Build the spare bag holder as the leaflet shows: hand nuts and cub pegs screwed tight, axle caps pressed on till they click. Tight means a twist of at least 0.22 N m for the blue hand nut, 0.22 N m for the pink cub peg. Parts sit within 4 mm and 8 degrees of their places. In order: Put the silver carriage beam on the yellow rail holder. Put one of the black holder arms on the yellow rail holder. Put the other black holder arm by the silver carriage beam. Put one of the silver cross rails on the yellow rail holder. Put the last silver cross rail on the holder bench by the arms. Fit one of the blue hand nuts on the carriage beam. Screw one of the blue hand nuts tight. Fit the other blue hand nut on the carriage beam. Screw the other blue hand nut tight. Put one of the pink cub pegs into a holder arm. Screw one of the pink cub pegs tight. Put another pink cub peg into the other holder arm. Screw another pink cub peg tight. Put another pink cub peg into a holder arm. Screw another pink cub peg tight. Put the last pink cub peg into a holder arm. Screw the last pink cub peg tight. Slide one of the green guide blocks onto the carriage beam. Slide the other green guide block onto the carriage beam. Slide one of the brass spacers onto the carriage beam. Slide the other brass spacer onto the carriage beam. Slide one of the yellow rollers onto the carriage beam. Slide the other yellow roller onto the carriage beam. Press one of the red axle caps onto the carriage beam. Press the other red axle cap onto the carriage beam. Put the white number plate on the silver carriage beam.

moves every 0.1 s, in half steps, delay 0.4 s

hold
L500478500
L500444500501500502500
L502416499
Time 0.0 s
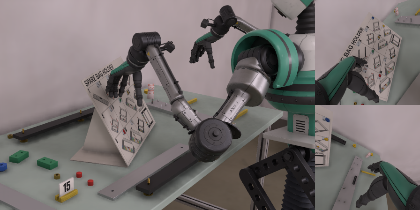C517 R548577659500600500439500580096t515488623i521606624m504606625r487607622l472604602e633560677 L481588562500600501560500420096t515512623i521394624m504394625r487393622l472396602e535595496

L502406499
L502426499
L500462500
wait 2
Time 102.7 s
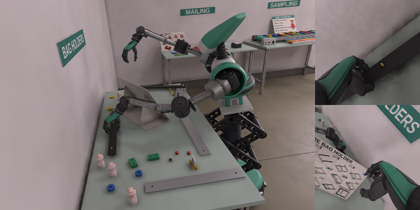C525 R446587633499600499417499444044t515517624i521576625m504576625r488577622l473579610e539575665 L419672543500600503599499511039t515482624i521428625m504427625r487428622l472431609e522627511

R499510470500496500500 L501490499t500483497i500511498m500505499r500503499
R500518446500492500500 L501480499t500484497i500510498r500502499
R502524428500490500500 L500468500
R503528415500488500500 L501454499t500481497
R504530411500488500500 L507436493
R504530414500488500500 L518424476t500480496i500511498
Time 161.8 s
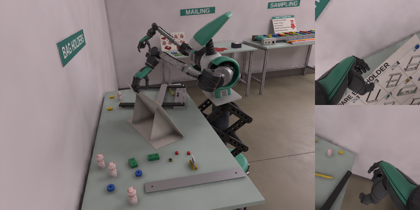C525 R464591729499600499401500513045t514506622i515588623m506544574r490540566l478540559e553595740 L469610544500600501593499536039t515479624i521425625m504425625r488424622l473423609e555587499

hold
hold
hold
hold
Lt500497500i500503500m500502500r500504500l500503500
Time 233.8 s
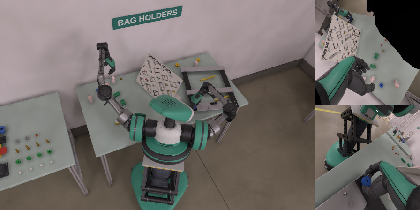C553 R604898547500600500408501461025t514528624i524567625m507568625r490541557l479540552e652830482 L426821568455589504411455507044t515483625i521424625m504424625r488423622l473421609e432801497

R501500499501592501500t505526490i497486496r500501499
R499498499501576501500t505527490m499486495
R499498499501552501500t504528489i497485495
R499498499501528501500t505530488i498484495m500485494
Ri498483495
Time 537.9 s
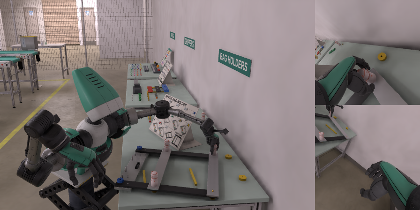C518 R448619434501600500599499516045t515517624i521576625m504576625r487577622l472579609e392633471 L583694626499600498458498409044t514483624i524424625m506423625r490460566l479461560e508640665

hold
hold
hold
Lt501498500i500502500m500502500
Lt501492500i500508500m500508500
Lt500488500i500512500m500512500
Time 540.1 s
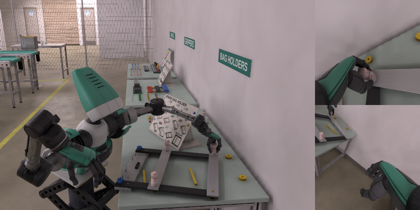C518 R448619434501600500599499517045t515517624i521576625m504576625r487577622l472579609e392633471 L582693627498600499402498478024t516472624i524433625m506434624r491459557l479460552e500641682

L499500498498598501500t502477493i499512497
L499500498500598500500t502476491i499513496m500510496
L499500498500602500500
L497500499498606501500t502476492
L496498497498598501500
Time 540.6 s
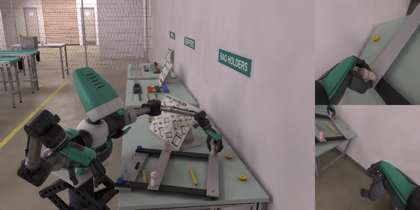C518 R448619434501600500599499517045t515517624i521576625m504576625r487577622l472579609e392633471 L583693626499600499423500563024t515472624i523433625m506434624r490457556l478458551e494645690

L496498497500568500500
L496498497500536500500
hold
Li499511497m500509497
L497498499502500499500
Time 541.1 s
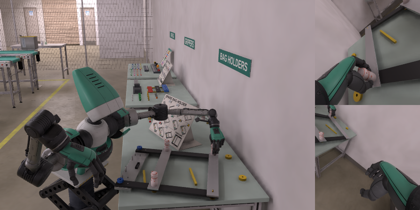C518 R448619434501600500599499516045t515517624i521576625m504576625r487577622l472579609e392633471 L583693626499600498497502600023t514472624i524434625m506434624r490457556l478458551e505647675

hold
Lt502485496i499506498m500505498
L497498499502496499500t500498500i500501500m500501500
L497498499502494499500t500501500i500499500m500499500
Lt500501500i500498500m500498500
L498500501500488500500t501501500i500497500m500498500
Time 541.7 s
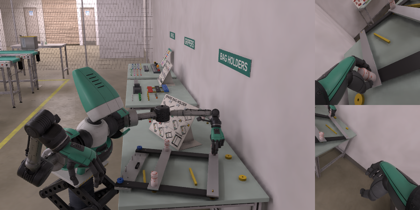C518 R448619434501600500599499517045t515517624i521576625m504576625r487577622l472579609e392633471 L583693626499600498506502600024t514473624i524434625m506434624r490457556l478458551e507648668

L501500502500470500500t501501500i500497500m500497500e480492542
L501500502500444500500t502507499i500493500m500492500r500502502l500501502
L499498503500418500500t501507500m500493501r500501504l500501503
L498498501500402500500t501505500i500495500r500502507l501502506
L498498501499400498500l500501504
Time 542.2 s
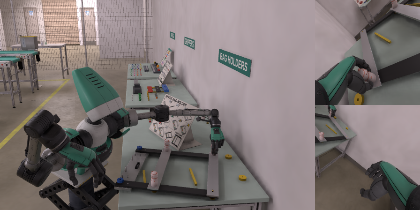C518 R448619434501600500599499516045t515517624i521576625m504576625r487577622l472579609e392633471 L583693626499600498502502600029t513476624i524432625m506432624r490457556l478458551e506648671

L499496498499404498500r500500504e468484540
L500498500499404498500m500499500r500500502l500500502
L501498497499404498500r500500502
L500500500502402499500
L502498499502396499500r500501501l501500501
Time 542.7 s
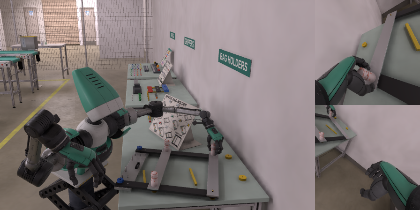C518 R448619434501600500599499517045t515517624i521576625m504576625r487577622l472579609e392633471 L582693626498600499438499578043t514483624i524424625m506424625r490459562l478460556e496646688

L503498501502392499500r500501501e536480450
L500498500502390499500
L501496502502390499500l500501501e545478421
L500498500502390499500
L500498500503390501500
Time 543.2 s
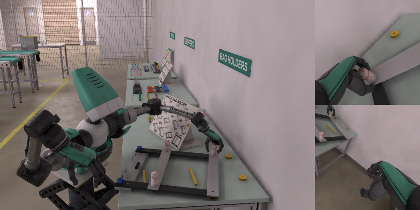C518 R448619434501600500599499516045t515517624i521576625m504576625r487577622l472579609e392633471 L582693626498600498400498504044t515483624i524424625m506424625r490459565l478460558e496643688

L498502501501390502500e541500390
L497500499501414502500
L497498499501448502500
L498498501501476502500
hold
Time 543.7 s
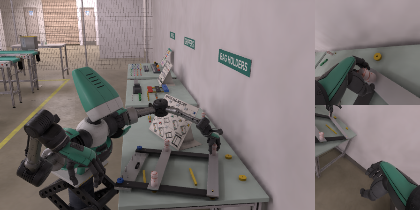C518 R448619434501600500599499517045t515517624i521576625m504576625r487577622l472579609e392633471 L582693626499600498447498415044t515483624i524424625m506424625r490460566l478461559e508639664

hold
hold
hold
hold
Lt500496500i500503500m500504500
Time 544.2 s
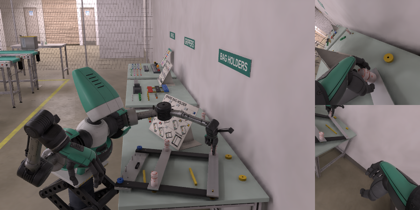C518 R448619434501600500599499517045t515517624i521576625m504576625r487577622l472579609e392633471 L582694626499600498479498402044t515483624i524424625m506424625r490460566l478461559e510640656

Lt500491500i500509500m500510500
Lt500488500i500511500m500512500
Lt501495499i500501500m500502499
Lt502484496i499506499m500506497r500499498l500499498
Lt503472490i498512496m500511495r500500497l501500497
L500500500500506500500t504465486i498516495m500515494r500500497l501499497
L501500502500526500500r500500497l501499498
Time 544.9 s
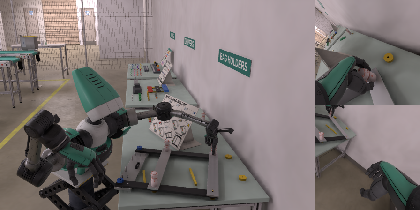C518 R448619434501600500599499517045t515517624i521576625m504576625r487577622l472579609e392633471 L582694626499600498479498402028t515476624i524432625m506432626r490460566l478461559e510640656

L501500502500552500500t504465485i498517494m499516493r500500497l501499498
L501500502500580500500t504467486i498517495m499516494r500500497l500500498
L501500502500600500500t504469488i498515496m500515495r500500497l500500498e464492597
L501500502500610500500t503472489i498513496m500513495l500500498
L501500502498612501500t503475491i498511497m500511496r500499497l500499498
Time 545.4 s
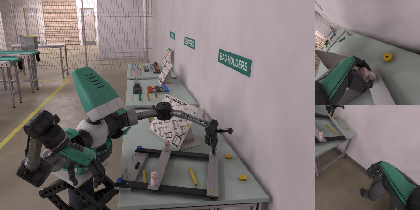C518 R448619434501600500599499516045t515517624i521576625m504576625r487577622l472579609e392633471 L582694626499600498472498404023t515472624i524433625m506434624r490460562l479460556e510639658

L500500500498610501500t502478493i498509497m500509496l500499498
L500500500500610500500t501481494i498508498m500508497
L500500500500610500500t501483495m500507497r499499499l500499499e466516549
L499500498497608499500i499508498m500507498
L499500498497602499500r500498499
